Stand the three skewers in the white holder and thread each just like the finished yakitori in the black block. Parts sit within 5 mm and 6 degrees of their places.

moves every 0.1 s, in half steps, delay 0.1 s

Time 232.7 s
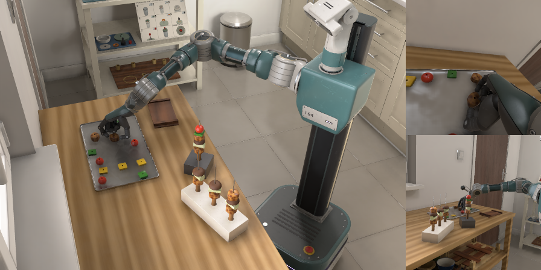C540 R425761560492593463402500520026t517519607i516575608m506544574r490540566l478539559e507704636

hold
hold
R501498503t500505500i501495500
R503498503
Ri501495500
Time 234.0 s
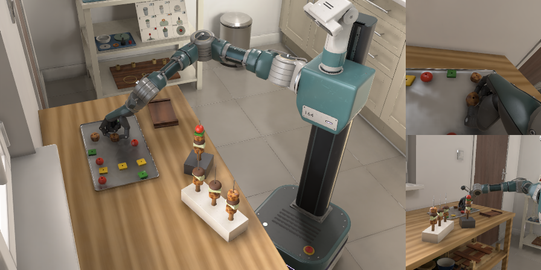C540 R425761561492593463402500520017t517524606i517567607m506544571r491540563l479539557e507704637

R504480499i501496499m500500497l500500498
R511466493m500500497r499501498l500501498
R523454482m500500497r499501498l500501498
R539446467502498501500
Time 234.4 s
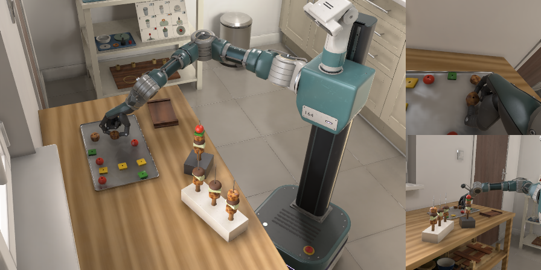C540 R426756560492593463402500520016t517525606i518567608m506544567r490540560l479540554e507704637

R556444453
R568442441501496503500i500496499r500501499
R577444435e493480483
R580446432502496501500e489474477
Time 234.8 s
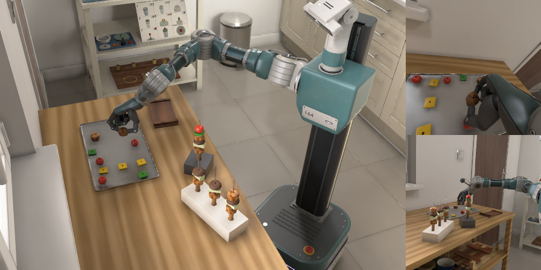C540 R438745550492593464402498518016t517525606i517567608m506544566r490541559l478541553e507703636

R580444430502496501500e485470468
R582446431502496501500
R580444432
R580444432501496503500
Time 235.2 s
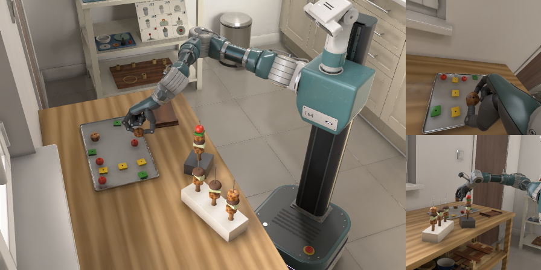C540 R455734536492593465401498516016t517525606i517567608m506544566r490541559l478540553e504697630

R580444432
R582446432502496501500
R580446432500496500500e490452435
R580446432501496503500e494446435
